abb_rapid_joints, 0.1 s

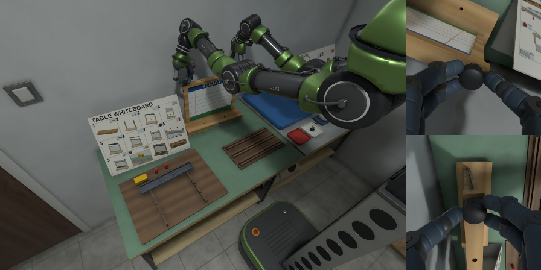R joints -18 50 66 -10 -83 -164, 742 -27 316, -9 0 -100, -100 1 9, 20, tips 0 -19 146, 12 18 147, -12 18 147. L joints 1 62 43 -36 -108 -90, 765 284 316, 2 -8 -100, -20 98 -9, 22, tips 0 20 146, 12 -19 147, -12 -19 147. Torso joints 679. Base. Camera -37 666 874, 58 -36 -73, -52 -86 1
T_ROB_R: MoveAbsJ [-17.7,50.3,66.0,-10.4,-82.6,-163.8], vmax, fine, tool0;
T_ROB_R: g_MoveTo 20.4;
T_ROB_R: Set_thumb [0.0,-19.3,146.2];
T_ROB_R: Set_index [11.5,18.4,147.4];
T_ROB_R: Set_middle [-11.5,18.1,146.9];
T_ROB_L: MoveAbsJ [1.0,62.0,42.7,-36.5,-107.9,-89.6], vmax, fine, tool0;
T_ROB_L: g_MoveTo 21.6;
T_ROB_L: Set_thumb [0.0,19.7,146.1];
T_ROB_L: Set_index [11.5,-18.9,147.1];
T_ROB_L: Set_middle [-11.5,-19.1,147.2];
Set_torso [678.6];
Set_base [0.0,0.0,0.0];

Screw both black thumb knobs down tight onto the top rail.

T_ROB_R: MoveAbsJ [-18.7,51.1,64.2,-18.9,-85.3,-149.5], vmax, fine, tool0;
T_ROB_R: g_MoveTo 5.2;
T_ROB_R: Set_thumb [0.0,-13.3,144.2];
T_ROB_R: Set_index [11.5,13.4,145.3];
T_ROB_R: Set_middle [-11.5,15.1,146.0];
T_ROB_L: MoveAbsJ [1.0,58.7,49.3,-35.9,-102.1,-103.6], vmax, fine, tool0;
T_ROB_L: g_MoveTo 5.4;
T_ROB_L: Set_thumb [0.0,10.7,143.1];
T_ROB_L: Set_index [11.5,-12.9,145.1];
T_ROB_L: Set_middle [-11.5,-13.1,145.2];
Set_base [0.0,-0.1,0.0];
